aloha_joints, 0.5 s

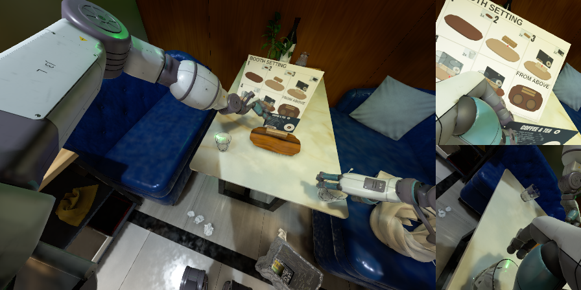R joints 83 91 -78 128 88 -32 -50, 521 -360 817, 30 -11 -95, 27 96 -3, 94, tips 21 2 154, 30 116 155, 6 117 154. L joints 126 24 -131 88 -31 -12 -153, 851 -84 835, -2 -82 -57, -100 -3 9, 0, tips 22 -48 153, 29 -63 155, 6 -67 154. Torso joints 401. Base. Camera 220 18 1345, 59 16 -79, 26 -97 0
[2.195, 0.427, -2.294, 1.533, -0.541, -0.211, -2.664, 0.00, 0.022, -0.048, 0.153, 0.029, -0.063, 0.155, 0.006, -0.067, 0.154, 1.452, 1.593, -1.356, 2.242, 1.530, -0.567, -0.864, 0.79, 0.021, 0.002, 0.154, 0.030, 0.116, 0.155, 0.006, 0.117, 0.154, 0.401, 0.000, 0.000, 0.000]

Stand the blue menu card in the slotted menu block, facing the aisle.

[2.157, 0.424, -2.278, 1.505, -0.567, -0.209, -2.664, 0.00, 0.023, -0.058, 0.150, 0.029, -0.056, 0.152, 0.006, -0.065, 0.154, 1.417, 1.560, -1.373, 2.199, 1.505, -0.527, -0.881, 0.80, 0.021, -0.001, 0.153, 0.030, 0.116, 0.155, 0.006, 0.116, 0.154, 0.401, 0.000, 0.000, 0.000]
